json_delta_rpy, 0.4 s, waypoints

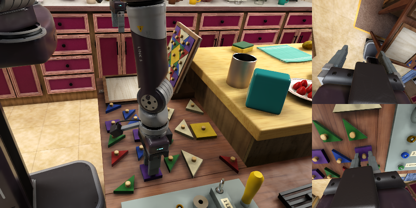R 313 -453 30, 0 0 -100, -9 -100 0, 26. L 450 282 197, 1 0 -100, 0 -100 0, 94. Base. Camera 132 -820 502, 37 74 -55, 91 -42 5

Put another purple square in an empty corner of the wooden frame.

{"right": {"position": {"x": 0.2, "y": 0.0, "z": -4.4}, "rotation": {"roll": -0.1, "pitch": -0.1, "yaw": 0.0}}, "left": {"position": {"x": -0.3, "y": 0.2, "z": 0.0}, "rotation": {"roll": -0.1, "pitch": 0.0, "yaw": 0.0}}, "base": {"forward": -0.2, "left": 0.0, "turn_left": 0.0}}
